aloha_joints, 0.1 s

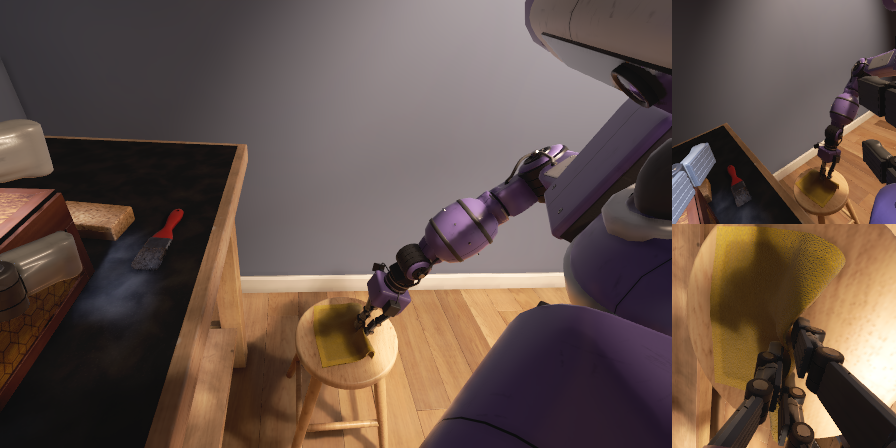R joints 50 78 -66 101 -128 23 100, 469 -306 501, 28 26 -92, -68 -63 -38, 4. L joints 24 72 46 117 -33 69 -43, 449 235 1155, 21 -97 -11, -98 -21 1, 128. Torso joints 309. Camera 202 251 1251, 47 -67 -58, -78 -62 9
[0.416, 1.254, 0.800, 2.044, -0.577, 1.199, -0.759, 1.00, 0.877, 1.366, -1.155, 1.763, -2.229, 0.405, 1.746, 0.03, 0.309]

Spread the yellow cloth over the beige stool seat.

[0.416, 1.254, 0.800, 2.043, -0.577, 1.199, -0.759, 1.00, 0.908, 1.394, -1.190, 1.787, -2.170, 0.548, 1.718, 0.05, 0.309]
